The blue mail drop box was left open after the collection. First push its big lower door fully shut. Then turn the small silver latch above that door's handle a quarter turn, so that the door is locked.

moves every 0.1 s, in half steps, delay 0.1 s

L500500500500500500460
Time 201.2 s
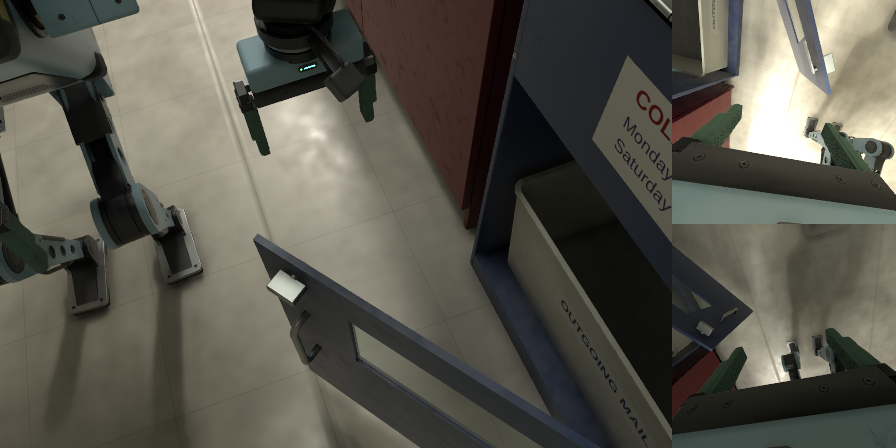C558 R403615311501600500405500470110e328575298 L480625358500600499405500468110e490577434

L496504493501498497460e507510487
L488510481504494495460e515514468
L484516474505492493460e510492459
L482520469506488490500e496450448
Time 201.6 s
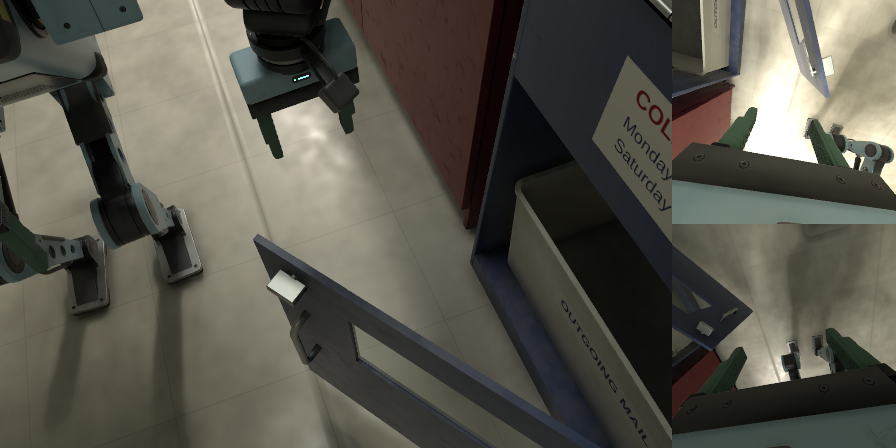C558 R403615311501600500405500470110e328575298 L479627356502600501406503466064e491579431

L477524460509486486500
L473530453511484486500
L470538446512480485500
L465544442513478482500
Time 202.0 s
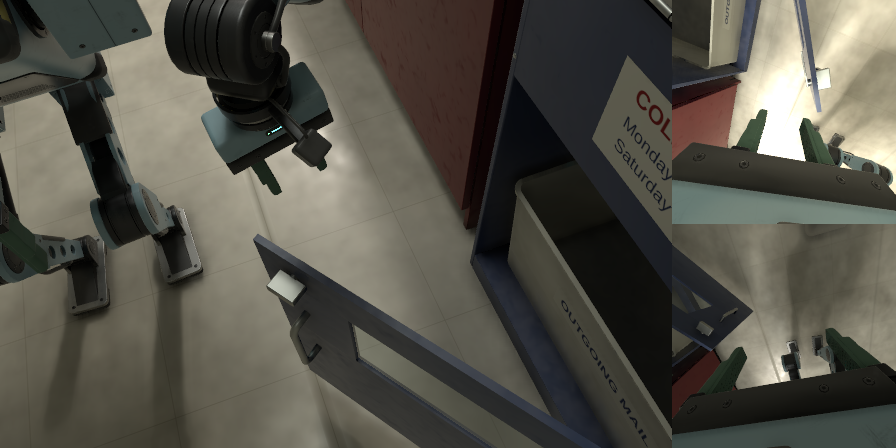C558 R403615311500600500405500470110e328575298 L474632347512599509411515456046e488564416

L464548440515478481500
L465550442515478481500e465492363
L467554445512476480500e482534374
L469558449512476480500e487556383
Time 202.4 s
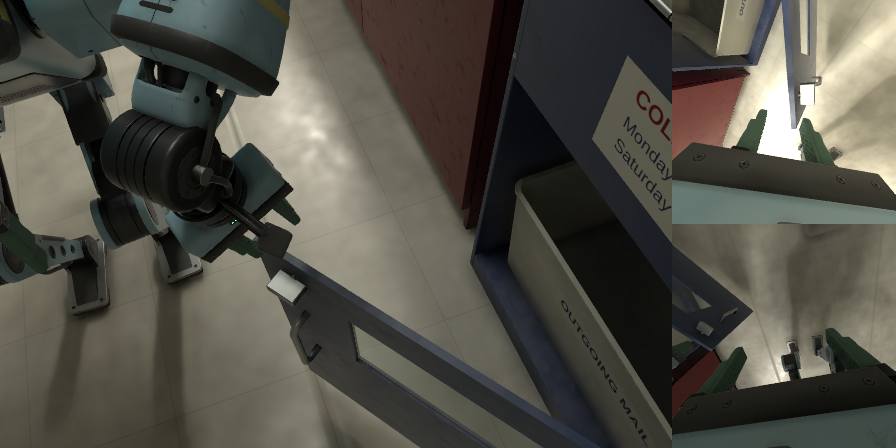C558 R403615311501600500405500470110e328575298 L465643334524594524423533445046e480554386

L471560452514478479500e484566391
L472564456514478479500e482578401
L478562462513480482500e484584418
L483558471511482486500e496596441
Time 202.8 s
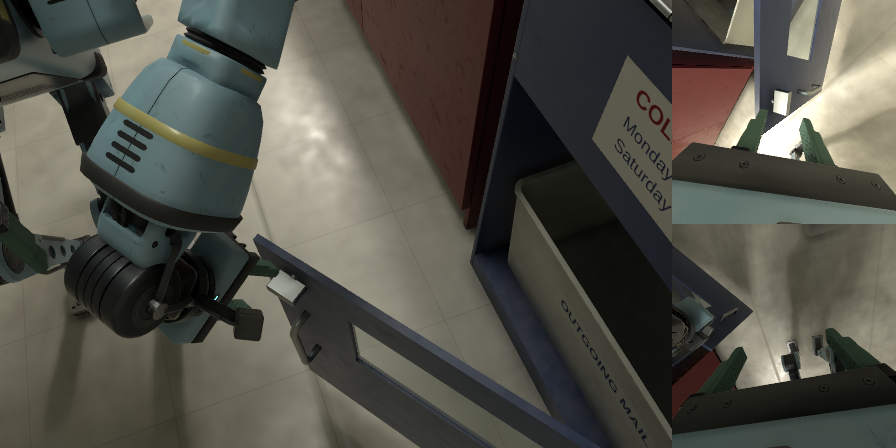C558 R403615311501600500405500470110e328574298 L459656323532587538440550437046e476568362

L486548478509486486500e502598461
L490540485506490490500e502586474
L494522492e504550491
L499506498501498497500
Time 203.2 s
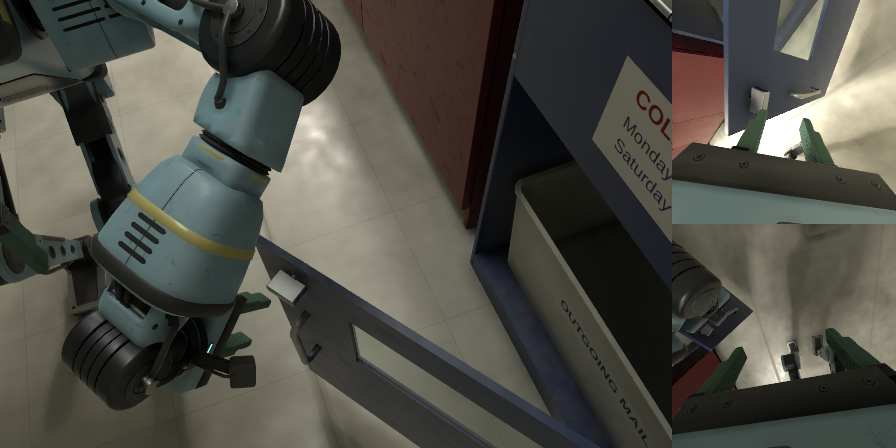C558 R403615311500600500405500470110e328575297 L456665319535581547451559436046e475588352

hold
L500500500500500500500
L504500503
L518498518
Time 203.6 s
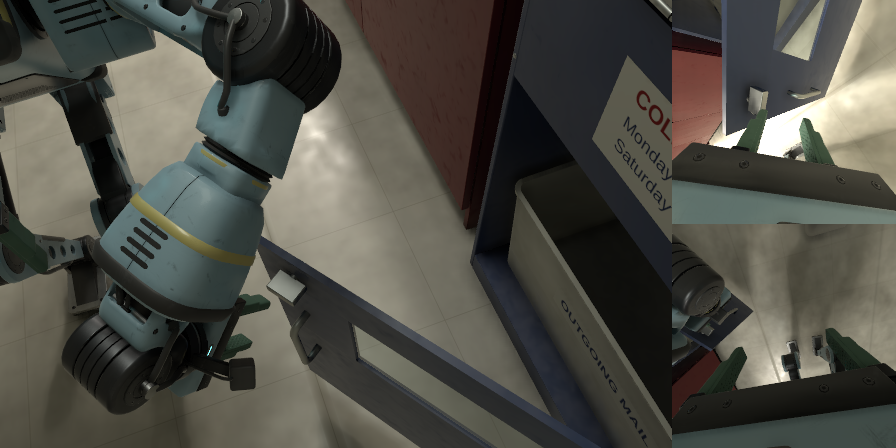C558 R403615311501600500405500470110e328575298 L456666319536581547452559435046e475590352

L534496534501500502500
L540498547
L540498551504502498500
L544502558510508493500
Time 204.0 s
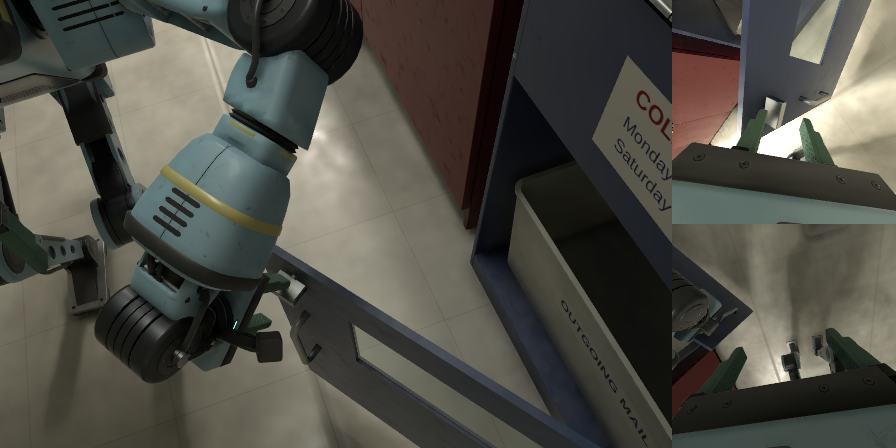C558 R403615311501600500405500470110e328575298 L463665327535581547451559436046e480589358

L548504565514512488500
L556506572518514486500e525508539
L562504576520516483500
L567506578521516480500e517498532
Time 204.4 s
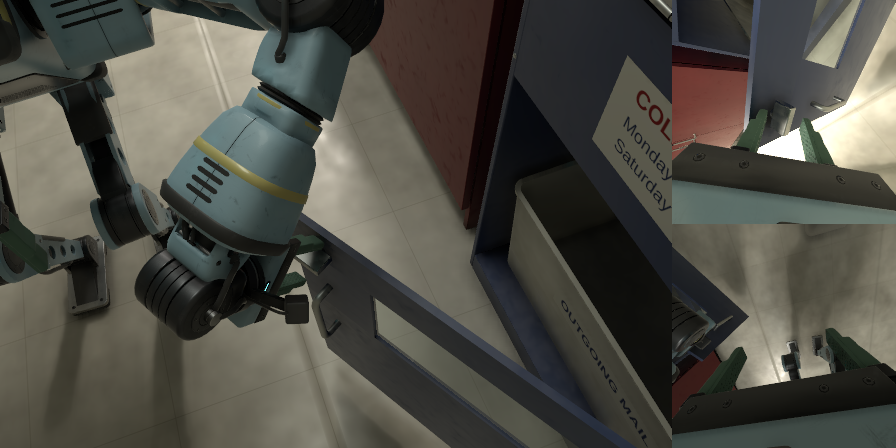C558 R403615311501600500405501470110e328575298 L475666341547572552452570447046e486589367

L569506577521518480500e507480521
L572504573520518478500e503472514
L574504569518516479500e506482515
L575506567518516479500e511500521
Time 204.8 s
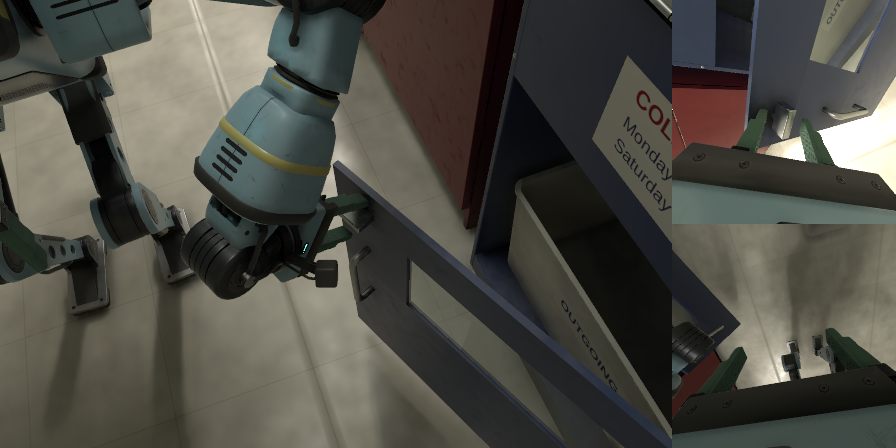C558 R402615311501600500405501470110e328574298 L490668357564555554459584465046e488586372

Re500500500 L578502563518518477500e504490512
L580502562517518476500e502494508
L582500559515516477496e506502512
L586502557515516477500
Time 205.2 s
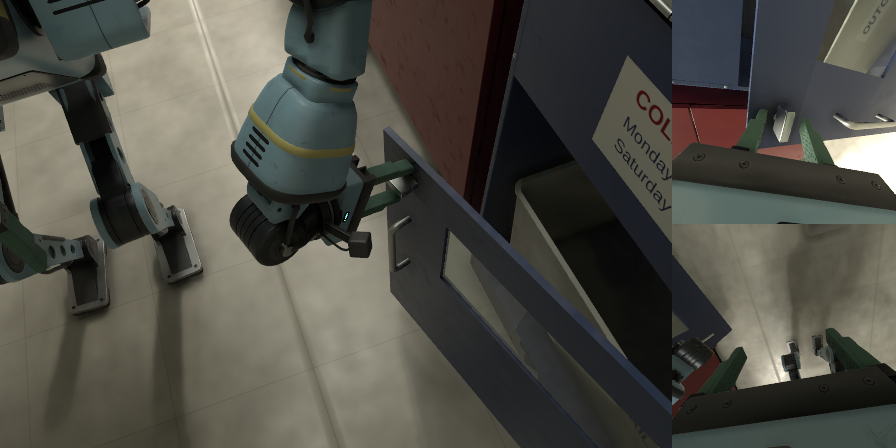C558 R403615311501600500405501470110e328575297 L507668371578535551471594481046e489584376

L586500552515516477495
L583500547513516477500
L579498543511516478500
L570498536509514482500
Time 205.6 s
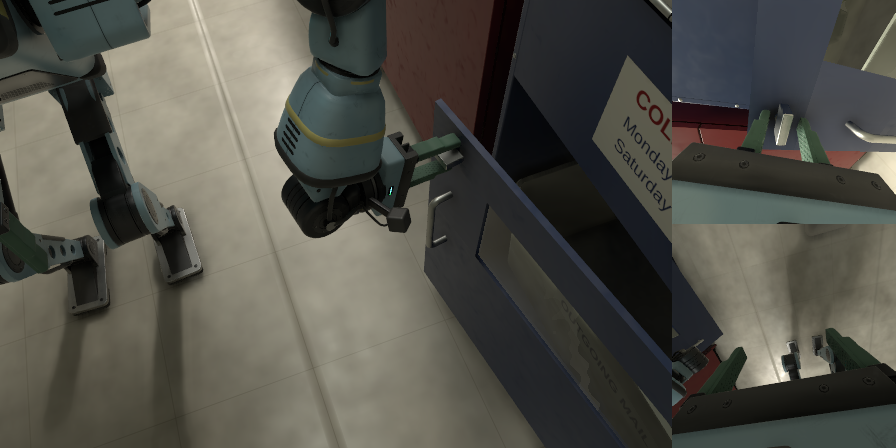C558 R403615311501600500405500470110e328575297 L526668382588516544486599493039e491587379

L559498528507512483497e504516503
L552498522506510486500e502514499
L546500519505508488500e503514501
L537500515502508495500e504510507
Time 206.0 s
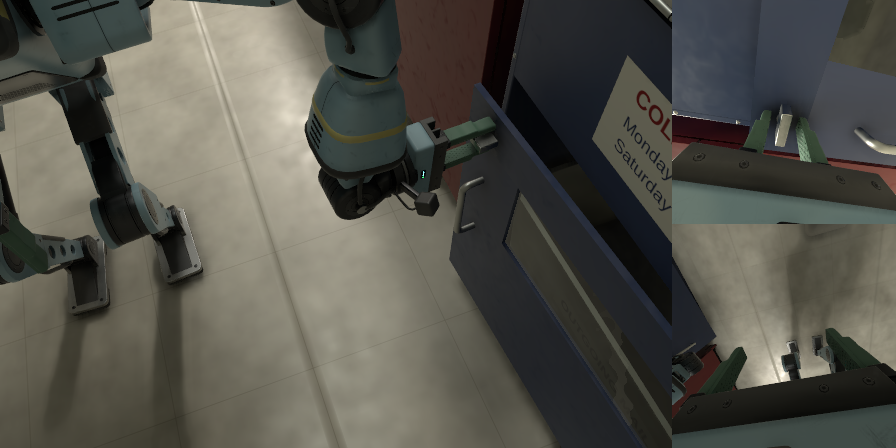C558 R403615311501600500405501470110e328575297 L539668388593502537498600499036e492591380

L532500513501506497500e504498512
L527498509500504500500e503496510
L523502510500504500500e502502504
L519502506500504500500
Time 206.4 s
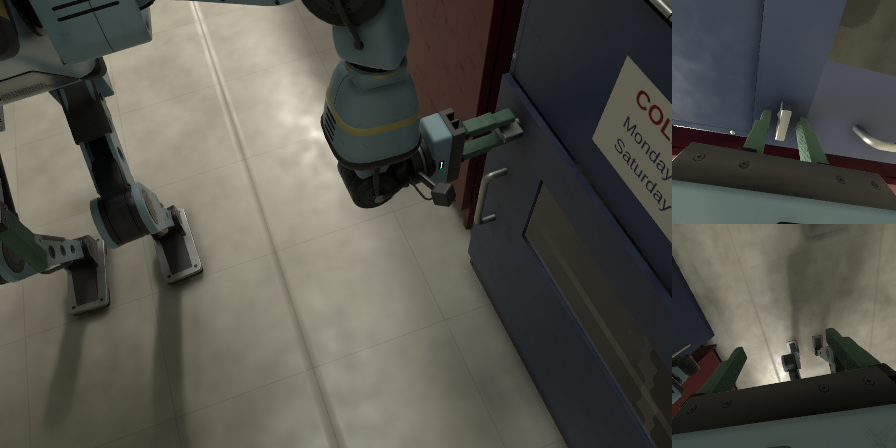C558 R403615311501600500405500470110e328575297 L546668390594500533499600500036e493592382

L516498505500504500500
L509498504
hold
hold
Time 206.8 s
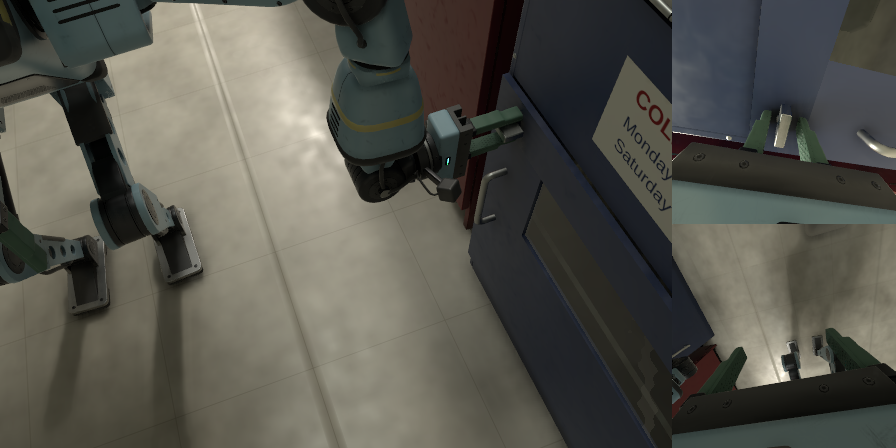C558 R403615311501600500405501470110e328575297 L548668391595500531500600500036e493592383

hold
L499500498498500501484
L494498497498500501464
hold
hold
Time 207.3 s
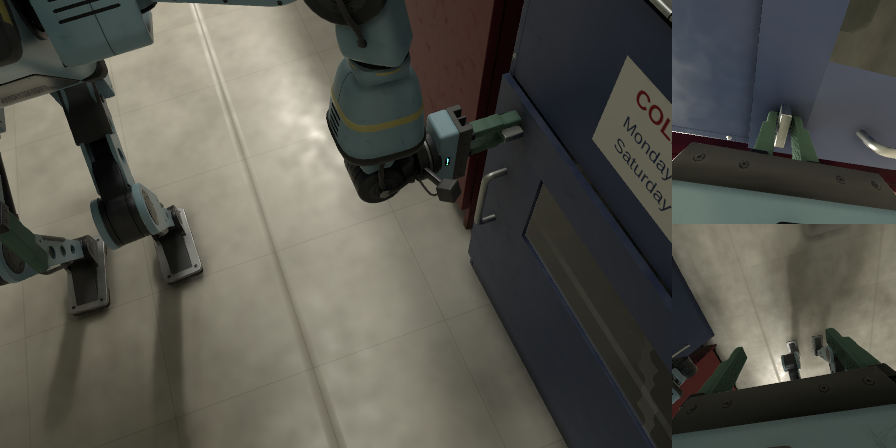C558 R403615311501600500405500470110e328575297 L547668391595500531500600500014e493591383

hold
L497504499501500502500
L497504499488500499500
L500504500469500493500
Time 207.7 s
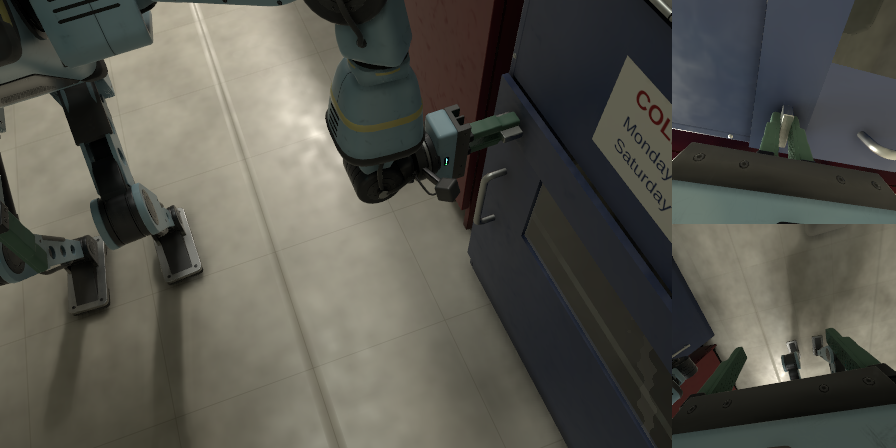C558 R403615311501600500405501470110e328575297 L547667391595499531501600498012e493592383

L500504500439500482500e512504545
L499504498412500474500
L499504498398500469500e515514571
L499504498396500469500
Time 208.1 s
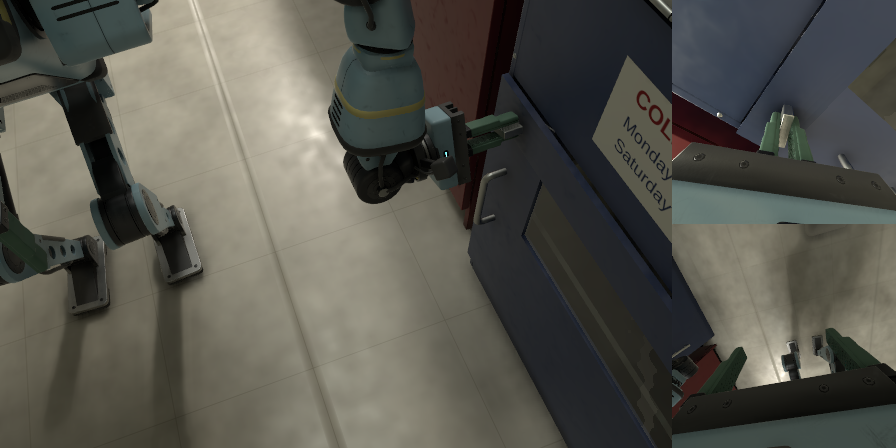C558 R403615311501600500405501470110e328575297 L547667391595499531517586452012e496593392

L498504496394500469500e508522572
L499504498396500469500
L499504498407500472500
L499502498424502479500e500516547
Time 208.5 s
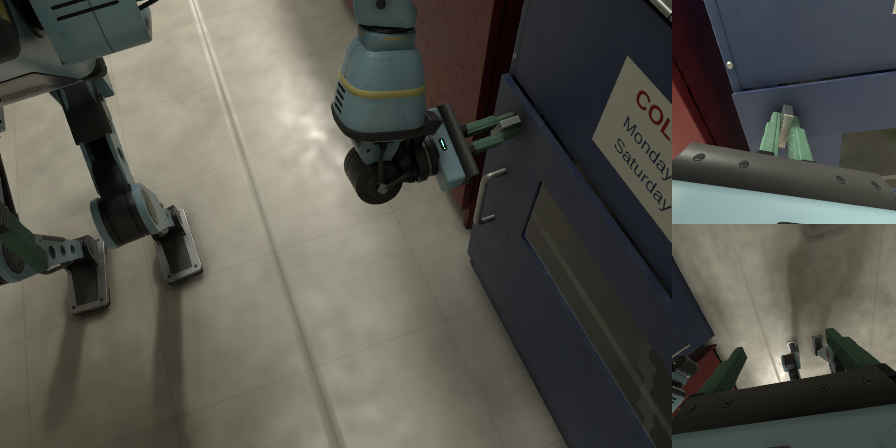C558 R403615311501600500405501470110e328575297 L547667391595499532531525408012e498598406

L499502498453502488500
hold
hold
hold
L497502499495502503514
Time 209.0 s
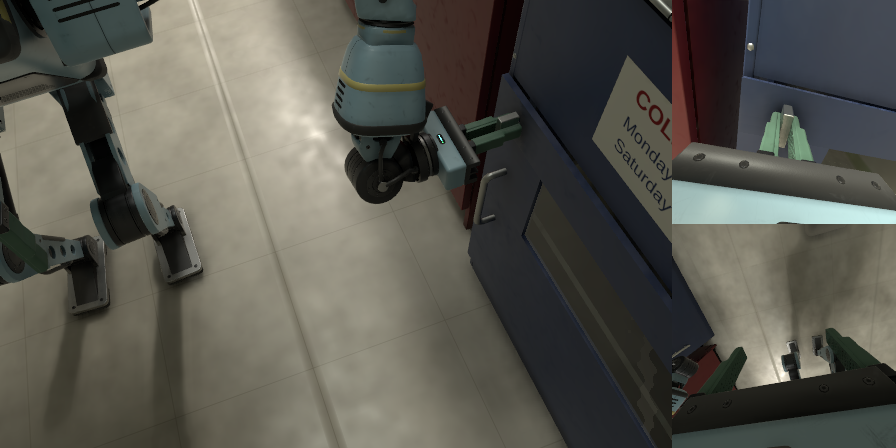C558 R403615311501600500405500470110e328575297 L548667391595499532532498405012e498601411

hold
hold
hold
L491502496500500500534
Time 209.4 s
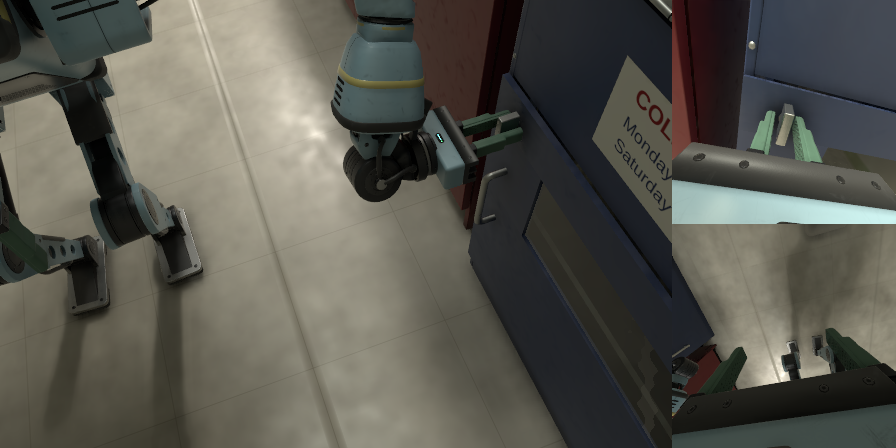C558 R403615311501600500405500470110e328575297 L547668391595501531531496405026e498601412

L472500490
L451498483498500505500
L432494477495500512500
L424492474493500517500
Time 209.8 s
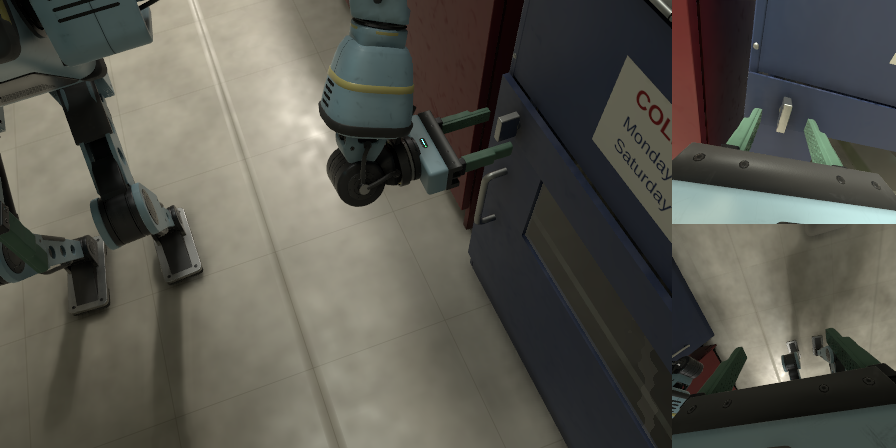C558 R403615311501600500405500470110e328575297 L539667388595504531531496405060e498601411

L424492474494500519500e501486497
L431492475494500519500e500478473
L440492479495500516500e499474462
L460494487497498511500e499476467
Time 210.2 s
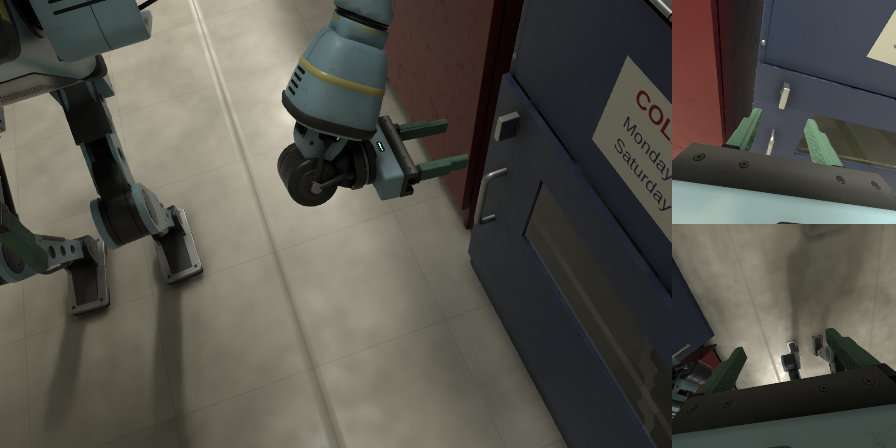C558 R403615311500600500405500470110e328575297 L524666382594518530531496405060e498598410

L482498496e499490485
hold
hold
hold
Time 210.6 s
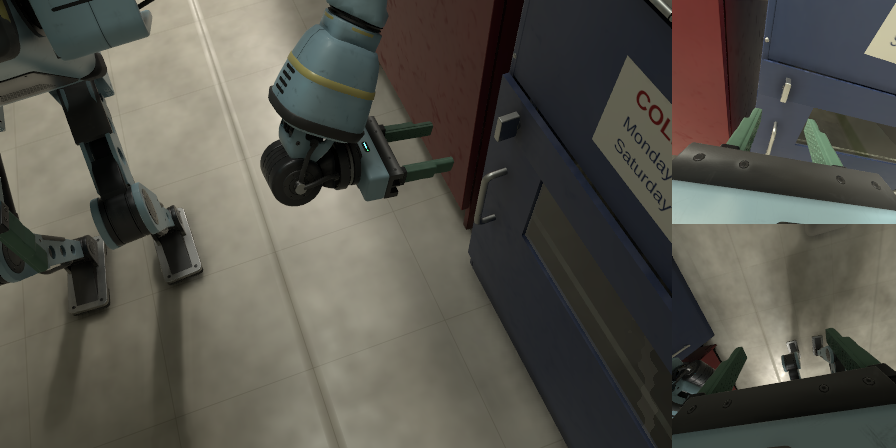C558 R403615311501600500405500470110e328575297 L520665382593522530532496405060e498595406

hold
hold
hold
hold
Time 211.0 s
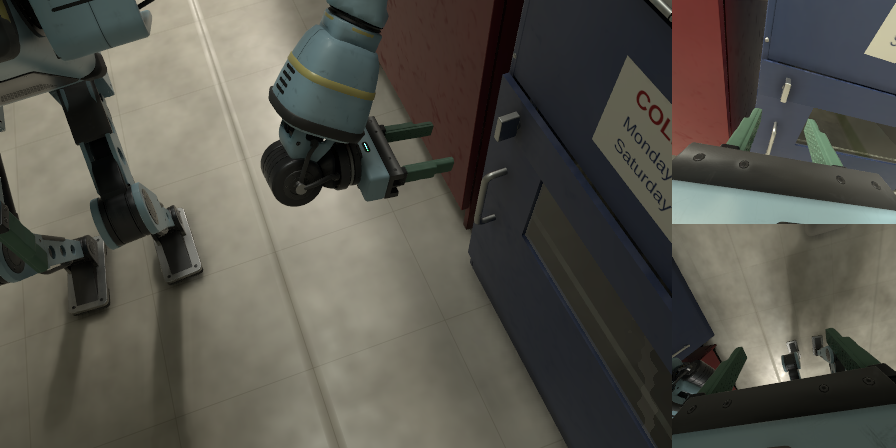C558 R403615311501600500405500470110e328575297 L520665382593522530532496405060e498595406

hold
hold
hold
hold
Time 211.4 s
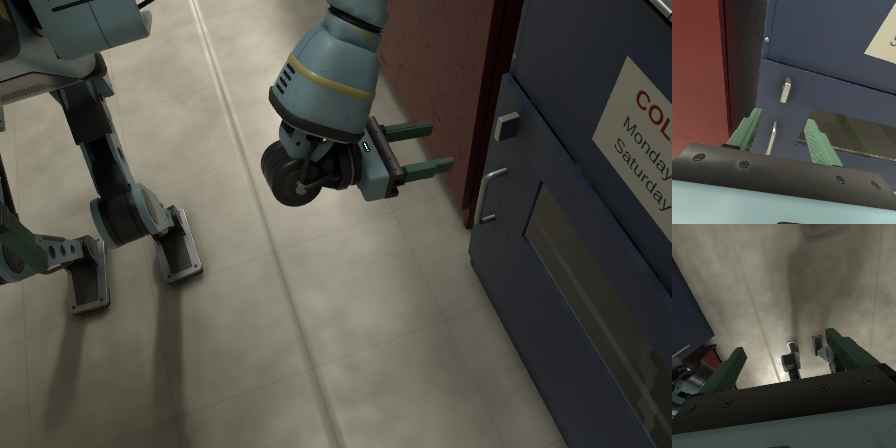C558 R403615311501600500405500470110e328575297 L520665382593521530532496405060e498595406

done
